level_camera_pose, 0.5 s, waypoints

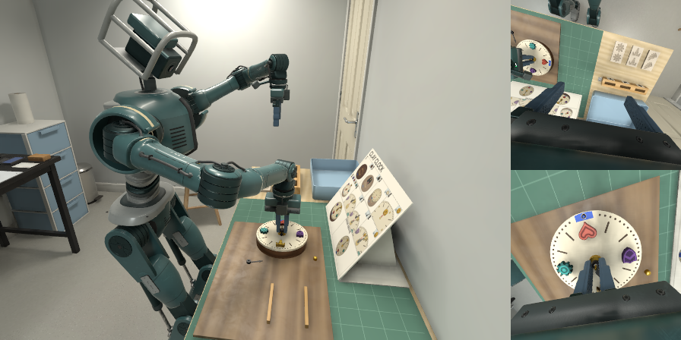R 83 554 817, 0 100 1, 99 1 -17, 13. L 82 262 1128, -1 100 0, 13 0 99, 110. Base. Camera 1420, 0 39 92, 100 1 0
R521639454500600501599501483013 L521565532499600500513500599110 B500500500

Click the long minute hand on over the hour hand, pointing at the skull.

R521638454499600501599501483028
